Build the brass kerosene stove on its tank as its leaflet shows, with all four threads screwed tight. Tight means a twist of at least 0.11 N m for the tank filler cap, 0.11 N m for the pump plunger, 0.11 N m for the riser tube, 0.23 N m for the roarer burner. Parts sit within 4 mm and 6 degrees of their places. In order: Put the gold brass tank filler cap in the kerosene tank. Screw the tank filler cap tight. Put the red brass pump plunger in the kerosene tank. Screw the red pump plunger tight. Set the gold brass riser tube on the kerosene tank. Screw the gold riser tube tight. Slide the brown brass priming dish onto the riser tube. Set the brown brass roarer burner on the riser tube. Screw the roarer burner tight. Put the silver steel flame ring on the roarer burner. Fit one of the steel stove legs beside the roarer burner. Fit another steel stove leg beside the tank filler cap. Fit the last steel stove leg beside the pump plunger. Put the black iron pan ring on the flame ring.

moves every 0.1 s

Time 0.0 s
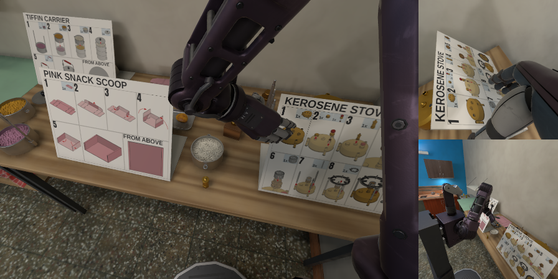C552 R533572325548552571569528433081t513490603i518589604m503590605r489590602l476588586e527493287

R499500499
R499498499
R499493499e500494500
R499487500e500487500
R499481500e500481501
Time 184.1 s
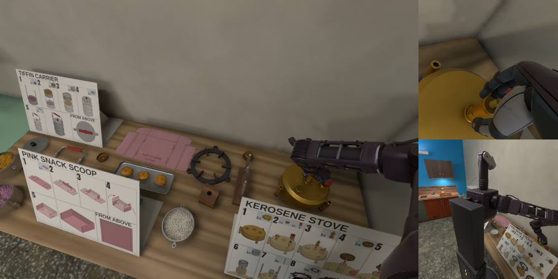C552 R591658334500600500600500507025t512520604i520558605m505558605r492534552l482533548e596571289

Rr500500502l501500501
Rl501500501
Rr500500502
R499499500500499500500r500500502l500500502
R499499499500493500500t501505499i499497499m500498499r500500501l500500501
R500499498500484500500t501500500i499500500m500501500r500500501
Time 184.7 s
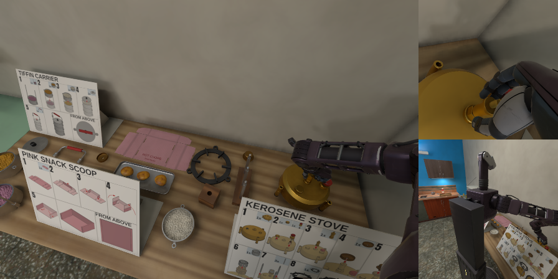C552 R591658334500600500599500514022t512522604i520557605m505557604r492534555l482533550e597570289

R501499498501467500500t501507499i499496499m500497499r500500499l500500499
R500499499501455500500t500502501i500497501m500497501r500500501l501500500
R499499498500460500500t500503500i500497500m500498500l501500500e516490481
R499499498500474500500t501513496i500494498m500495498r500500499l500500499
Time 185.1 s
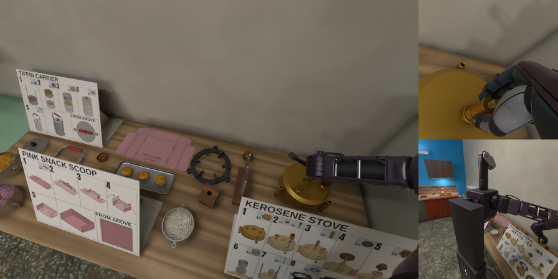C552 R591658334500600500579500562017t513525604i519554605m505555605r492534555l483533550e603567282

R498500499500488501500t503529488i498486495m500486494r500500497l500500498
R499500500500498500500t504533483i498483494m499484493
R500499500500506500500i498484494r500500498l501500498
R500500500500511500500t504531483i498483493m500485493r500500498l501500498
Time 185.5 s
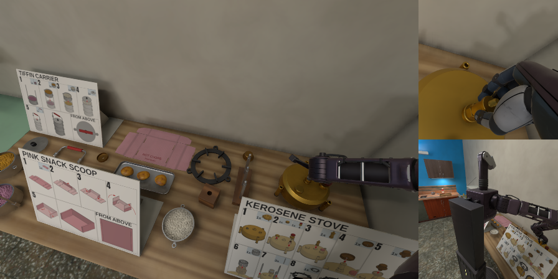C552 R591658333500600500578500563009t513529603i520551604m503550603r492534552l483533547e604567281

R500500500500515500500m501487494r500500498
R499500501500518500500r500500498l500500498
R499500502500520500500r500500498l500500498
R499500501500520500500
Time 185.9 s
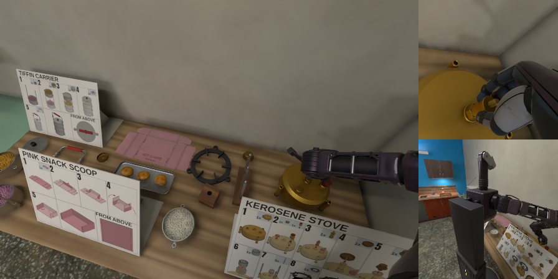C552 R591658334500600500591500541008t510529603i522550604m504551604r492534550l483533545e602568284

R500500500500520500500t507531483r500501498l500501498
R500500500500520500500e491502511
R500500500500520500500t510530484i496486494m501486493
R500499500500519500500
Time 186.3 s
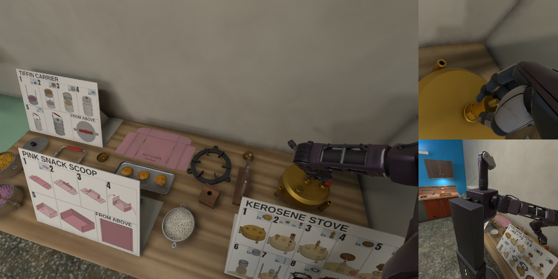C552 R592658333500600500599500515007t508530603i522549604m505551604r492534548l482534543e598570288

R500499500500513500500t512529485r499501499l500501499
Rt512528485
Rt512527486i495487494m499486493
Rt513526487m498487493r500501499
